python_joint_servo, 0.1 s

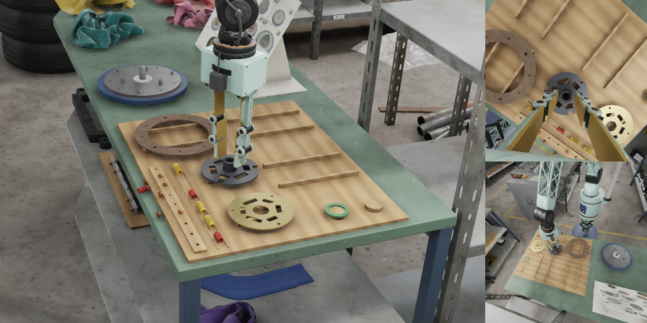R joints -24 44 100 0 36 -46, 759 326 72, 0 0 -100, 94 -35 0, 45. Torso joints 164. Base. Camera 1235 -1117 919, -26 83 -50, 95 32 4
arm.servo_j([-0.420, 0.775, 1.738, 0.002, 0.632, -0.796])
arm.gripper.move(0.045)
torso.move(0.164)
base.move(0.000, 0.000, 0.000)

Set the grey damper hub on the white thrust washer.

arm.servo_j([-0.421, 0.789, 1.744, 0.003, 0.610, -0.799])
